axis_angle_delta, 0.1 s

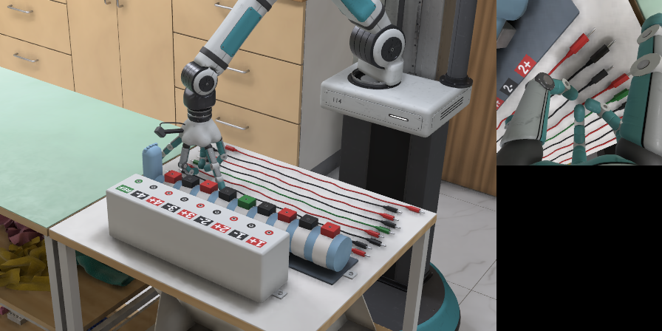R 550 -215 22, 0 -1 -100, -99 12 0, 18, tips 0 -17 132, 112 -37 130, 10 14 133, -9 14 132, -112 -37 130. Base. Camera 1972 957 1006, -72 -52 -46, -59 81 1

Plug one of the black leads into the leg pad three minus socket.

position: -0.4 -0.1 -1.4; rotation: 0.09 -0.14 -0.99 1.9; gripper: 1.8; thumb: 0.0 -0.1 0.0; index: 0.0 0.0 0.0; middle: 0.0 0.0 0.0; ring: 0.0 0.0 0.0; little: 0.0 0.0 0.0
